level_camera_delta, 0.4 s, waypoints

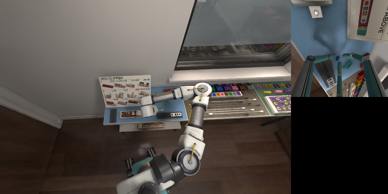R 105 975 429, 34 84 43, 50 -55 67, 25, tips 0 -20 200, 16 9 199, -15 10 199. Base. Head -22 60. Camera 1008, 0 87 49, 100 0 0

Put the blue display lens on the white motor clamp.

R505497500505516523486t500511497i490495497m509494497 B500500500
